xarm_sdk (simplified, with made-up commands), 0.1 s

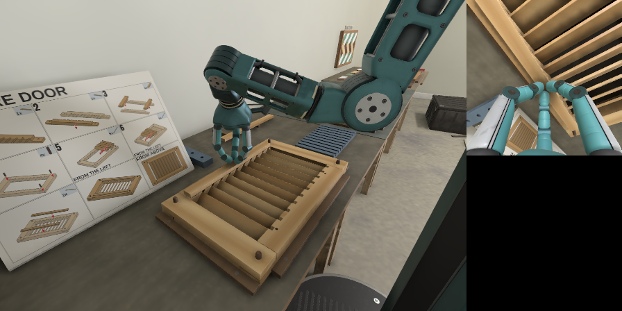R 427 -7 62, 0 0 -100, -22 98 0, 6, tips 0 -10 152, 11 6 153, -10 6 152. Base. Camera 214 478 357, 35 -80 -48, -92 -39 -2
arm.set_servo_cartesian([426.9, -7.1, 62.0, 179.8, -0.2, -167.3])
arm.set_gripper_position(35)
arm.move_thumb(0.0, -9.7, 152.4)
arm.move_index(10.7, 6.2, 152.8)
arm.move_middle(-10.5, 6.0, 152.4)
base.move(0.0, 0.0, 0.0)

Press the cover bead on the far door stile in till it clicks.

arm.set_gripper_position(1)
arm.move_thumb(0.0, -4.7, 152.4)
arm.move_index(5.7, 3.2, 152.8)
arm.move_middle(-6.5, 4.0, 152.4)
